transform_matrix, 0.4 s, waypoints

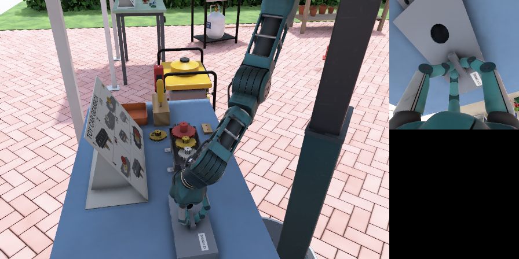R 147 438 43, 0 0 -100, -94 34 0, 7, tips 0 -7 149, 18 11 152, -6 3 151. Base. Camera -162 962 727, 41 -74 -54, -87 -50 1
matrix: -0.342 -0.940 -0.001 0.147 -0.940 0.342 0.003 0.438 -0.002 0.002 -1.000 0.043; gripper: 0.007; thumb: 0.000 -0.007 0.149; index: 0.018 0.011 0.152; middle: -0.006 0.003 0.151
base: 0.000 0.000 0.000

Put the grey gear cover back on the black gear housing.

matrix: -0.343 -0.939 0.000 0.147 -0.939 0.343 0.004 0.438 -0.004 0.002 -1.000 0.049; gripper: 0.003; thumb: 0.000 0.004 0.142; index: -0.007 -0.004 0.136; middle: 0.015 -0.009 0.134
base: 0.000 0.000 -0.001
